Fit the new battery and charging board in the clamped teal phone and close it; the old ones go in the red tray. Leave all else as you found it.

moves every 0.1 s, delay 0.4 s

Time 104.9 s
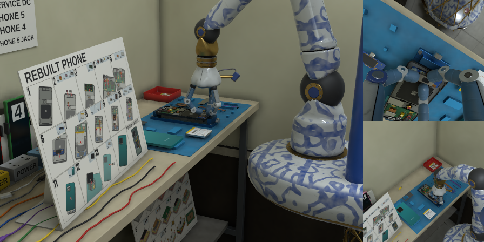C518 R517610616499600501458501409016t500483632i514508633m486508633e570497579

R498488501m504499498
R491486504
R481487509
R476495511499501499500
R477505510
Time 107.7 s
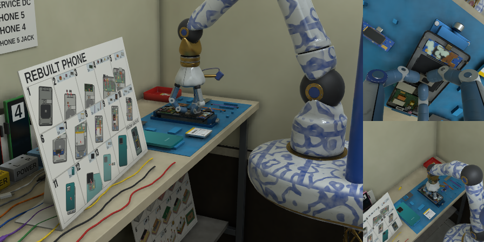C518 R506611621500600501457501410015t500485632i513507633m486508633e562501585

Rt500498500
R500497500500501500500i501501500
R502491499500503500500
R505487497500506502500
R509489495501510505500
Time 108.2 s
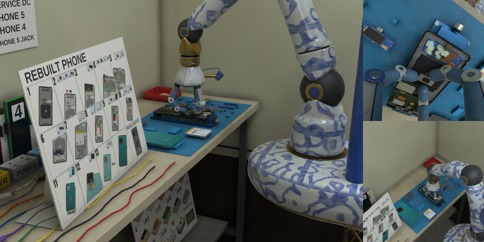C518 R506611621500600501457501410022t500481632i517509633m483509633e562501585

R512492494501514506500
R512495493501515506500t500500501
R512497493501515506500
R512499493501514506500
R512500493500514506500
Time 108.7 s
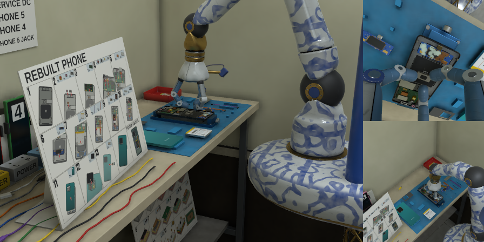C518 R508606620495600503447500415024t500480632i517510633m483509633e566498581

R512501493500514506500
R511503495501513505500
R508505496501510504500
R505505497500506502500
hold
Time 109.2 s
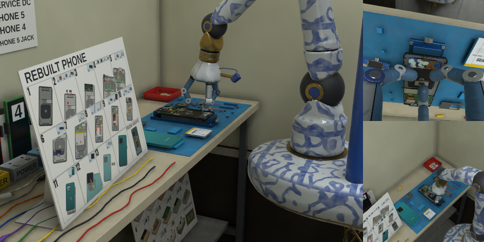C518 R515605616485599507426493433024t500480633i517510633m483509633e576495574

R500500499500501500500
R500500500
hold
R500503500t500501499i499500499m501500499
R499507500t500505497i493496496m507496496
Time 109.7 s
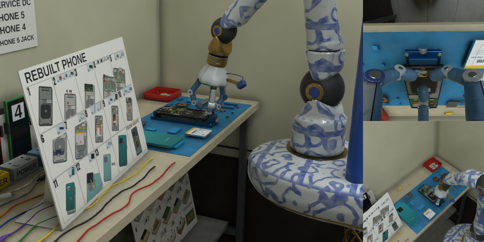C518 R518607614481598510418490443024t500480633i517510633m483509633e580494571

R499509500t500502500i498499500m502499500
R500507500t500503499i496498498m505497498
R500504500t500509495i489494493m512493492
Rt500501500i499499500m502499500
Rt500505498i493496496m507496496
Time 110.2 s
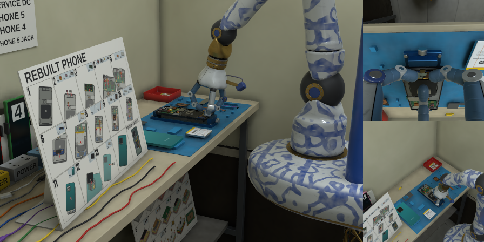C518 R517609614481598510418490443017t500483631i514508631m486508631e579494572

Rt500497503i506503505m493504505
Rt500497503
Rt500497502i500500504m500500504
Rm502499502
hold
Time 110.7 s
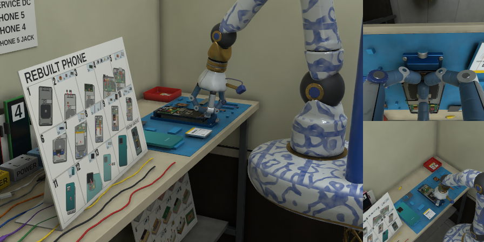C518 R517611614481598510418490443005t500486630i508505628m493504628e578495573

Ri501501501m504498500
Rm505498500
Rm505498500
Rt500501500i498499500m501499499
Rt500503499i496498498m502499497
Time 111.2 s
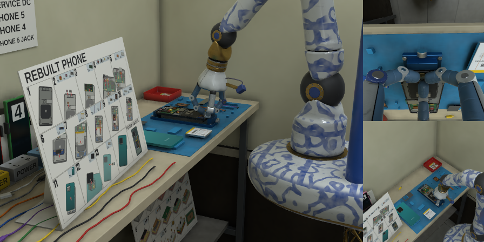C518 R517611614481598510418490443008t500484632i510505632m491505633e578494573

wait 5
R500500501
R500499501
R499498500
R499497500
R500496500i497498498m500500501
R500495501
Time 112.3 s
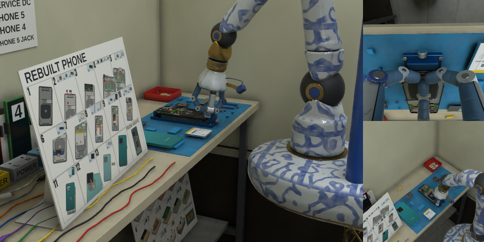C518 R517611614481598510418490443004t500486632i510506632m496502631e578494573

R500493500
R500492500i498497499
R500492500
R500495500
R500498500
